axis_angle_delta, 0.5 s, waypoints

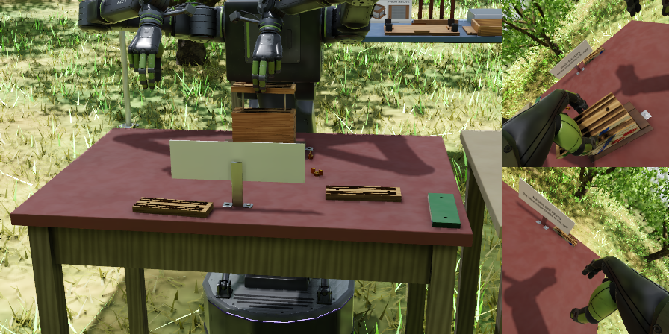R 414 -272 220, 1 0 -100, 100 0 1, 69, tips 15 5 124, 24 88 126, 6 89 126, -10 41 66, -22 39 59. L 282 -7 181, -2 -1 -100, -100 0 2, 50, tips 15 -14 124, 23 -79 125, 6 -79 125, -10 -42 56, -22 -42 51. Base. Camera 2212 276 616, -93 -15 -32, -16 99 -2

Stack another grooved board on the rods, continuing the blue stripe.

right position: 0.0 0.0 0.0; gripper: 6.9; thumb: 0.0 -0.1 0.0; index: 0.0 0.0 0.0; ring: 0.0 0.0 -0.1; little: 0.0 0.0 -0.1
left position: 0.0 0.0 -0.3; rotation: 0.85 0.49 0.19 0.1; gripper: 3.6; thumb: 0.1 -2.3 -0.4; index: -0.1 1.3 -0.2; middle: 0.0 1.3 -0.3; ring: 0.0 0.0 0.0; little: 0.1 0.0 0.0
base: 0.0 0.0 0.0
